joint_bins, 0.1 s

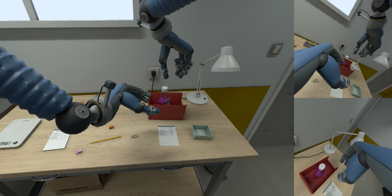R joints 136 1 34 74 -61 -84 117, 767 -194 329, 0 0 -100, 28 -96 0, 50, tips 26 37 198, 42 112 200, 11 113 199, -18 65 106. L joints 133 21 37 136 -1 51 30, 594 -58 272, 22 -86 -47, -97 -24 0, 84, tips 26 -20 198, 37 -130 199, 7 -130 200, -22 -131 194. Torso joints 330. Camera 111 -6 614, 84 -7 -55, -8 -100 0

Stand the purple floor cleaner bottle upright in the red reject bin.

128 128 128 128 128 128 128 84 128 128 128 128 128 128 128 128 128 128 128 128 128 128 128 128 128 128 128 140 128 128 128 128 128 128 128 128 128 128 128 128 128
